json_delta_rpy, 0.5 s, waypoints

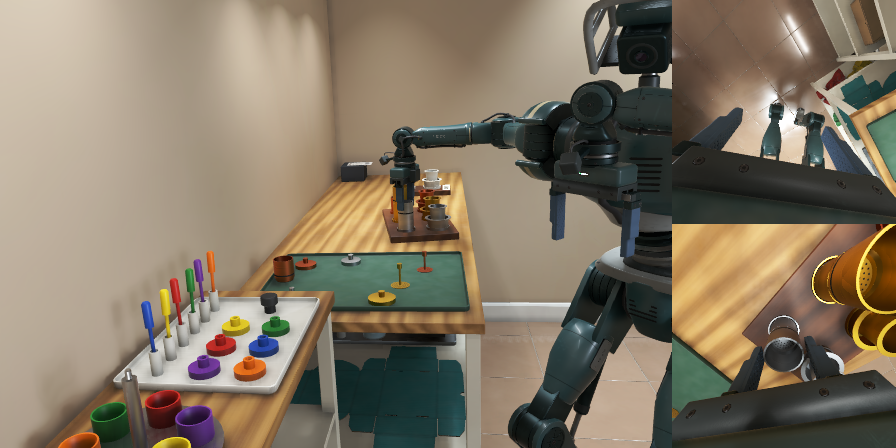R 66 -737 105, 1 -1 -100, -91 -41 0, 56. L 391 143 252, 0 0 -100, 0 -100 0, 110. Base. Camera 1172 691 536, -49 -83 -26, -85 53 -7

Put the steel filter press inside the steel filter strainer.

{"right": {"position": {"x": 10.7, "y": 4.9, "z": 29.3}, "rotation": {"roll": 0.0, "pitch": -0.1, "yaw": 0.3}}, "left": {"position": {"x": 0.0, "y": 0.0, "z": 0.2}}, "base": {"forward": -0.1, "left": -0.1, "turn_left": 0.0}}
